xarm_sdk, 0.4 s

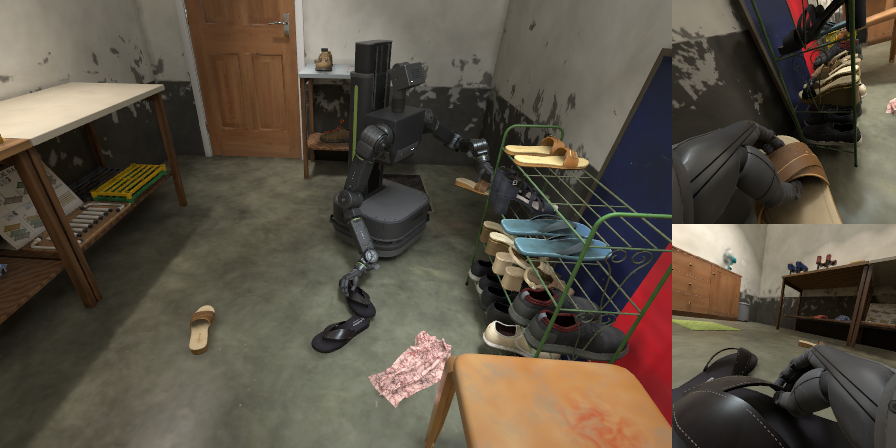R 228 -548 62, 38 -58 -72, -47 -79 40, 1, tips 12 36 103, 18 51 105, 3 50 105, -11 46 103, -24 47 92. L 465 174 402, 2 -35 -94, -99 12 -7, 30, tips 13 -19 103, 18 -65 105, 3 -58 104, -11 -59 101, -23 -69 91. Base. Camera 961 -1486 1166, -56 64 -53, 75 66 1
right.set_servo_cartesian([228.2, -548.1, 61.6, 151.2, -34.7, -13.2])
right.set_gripper_position(15)
right.move_thumb(11.7, 36.2, 103.4)
right.move_index(17.8, 50.5, 104.6)
right.move_middle(3.5, 49.9, 104.8)
right.move_ring(-10.8, 45.7, 102.7)
right.move_little(-23.7, 47.4, 92.2)
left.set_servo_cartesian([465.4, 174.1, 401.9, -176.0, -20.2, -98.3])
left.set_gripper_position(319)
left.move_thumb(13.3, -18.8, 103.5)
left.move_index(17.5, -65.0, 105.0)
left.move_middle(3.5, -58.3, 104.1)
left.move_ring(-10.7, -58.9, 101.2)
left.move_little(-23.2, -69.1, 91.2)
base.move(0.0, 0.0, 0.0)

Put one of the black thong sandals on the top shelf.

right.set_servo_cartesian([243.1, -546.3, 150.3, 151.5, -35.0, -10.7])
right.set_gripper_position(1)
right.move_thumb(15.6, 48.9, 98.5)
right.move_index(17.4, 47.4, 103.5)
right.move_middle(3.5, 43.9, 102.8)
right.move_ring(-9.9, 44.1, 101.9)
right.move_little(-23.6, 47.3, 92.2)
left.set_servo_cartesian([465.3, 174.5, 402.3, -176.2, -20.2, -98.3])
left.set_gripper_position(162)
left.move_thumb(12.9, -25.7, 102.5)
left.move_index(18.0, -60.5, 104.4)
left.move_middle(3.4, -58.1, 104.0)
left.move_ring(-10.4, -56.2, 100.8)
left.move_little(-22.5, -67.8, 91.6)
base.move(0.0, 0.1, 0.0)
